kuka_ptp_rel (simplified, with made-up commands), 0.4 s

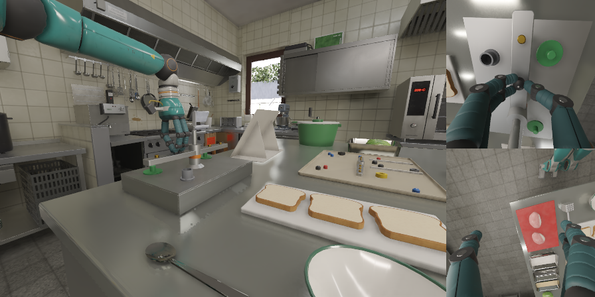R joints -3 147 14 63 -36 106 85, 385 -456 444, 0 0 -100, 0 100 0, 126, tips 0 -75 146, 12 74 147, -12 74 147. L joints 89 94 -87 72 -68 80 95, 460 560 134, 4 -8 -100, -17 98 -8, 10, tips 0 13 145, 12 -13 146, -12 -15 147. Torso joints 470. Base. Head 45 10. Camera 174 66 228, 70 70 -17, 71 -71 0

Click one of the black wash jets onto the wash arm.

R: PTP_REL {A1 -0.06, A2 0.01, A3 0.01, A4 -0.03, A5 0.01, A6 -0.01, A7 -0.02}
L: PTP_REL {A1 0.08, A2 0.04, A3 0.05, A4 0.06, A5 -0.03, A6 0.12, A7 0.07}
L: GRIP(14.7)
L: SET_thumb({thumb_x 0.0, thumb_y 11.6, thumb_z 3.4})
L: SET_index({index_x 0.0, index_y -8.7, index_z 2.2})
L: SET_middle({middle_x 0.0, middle_y -10.8, middle_z 2.4})
